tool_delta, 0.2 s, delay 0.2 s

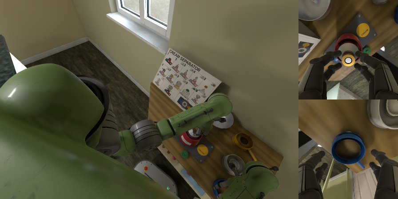R 406 761 -47, 1 97 -24, 100 0 6, 115, tips 18 -66 146, 18 65 147, -18 65 147, -18 -65 147. L 270 647 243, 0 100 0, -11 0 -99, 33, tips 18 25 147, 18 -24 147, -18 -25 146, -18 24 147. Base. Camera 1586, 0 83 56, 100 0 0

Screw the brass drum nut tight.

R500500500t500501500i500500500m500500500r500500500 L500500501501500396480t500488500i500512500m500511500r500488500 B500500500
